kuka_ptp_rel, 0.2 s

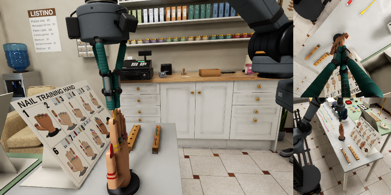R joints -18 -9 36 70 -26 89 -9, 593 242 1023, -1 0 -100, -16 99 0, 3. Torso joints 760. Base. Camera 409 575 1127, 28 -93 -24, -96 -28 -4

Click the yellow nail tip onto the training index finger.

PTP_REL {A1 0.07, A2 -0.02, A3 0.34, A4 0.53, A5 0.44, A6 -1.11, A7 0.39}
GRIP(0.0)
